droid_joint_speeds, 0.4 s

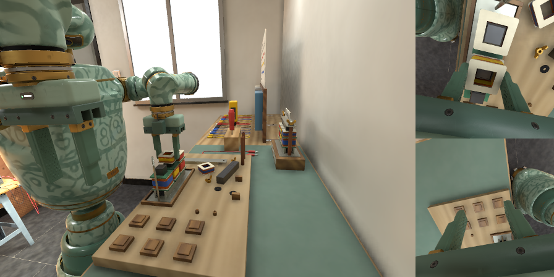R joints 137 71 -112 112 148 -122 -8, 420 -366 236, 0 0 -100, -100 -1 0, 57. L joints 100 7 -88 100 129 -112 40, 402 -38 132, -1 0 -100, 100 1 -1, 47. Torso joints 295. Base. Camera 665 -562 348, -24 93 -29, 97 23 -7

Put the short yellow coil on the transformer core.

[0.00, 0.00, 0.00, 0.00, 0.00, 0.00, 0.00, 0.48, -0.09, 0.00, -0.04, 0.00, -0.12, 0.05, -0.03, 0.62, 0.000, 0.000, 0.000, 0.000]
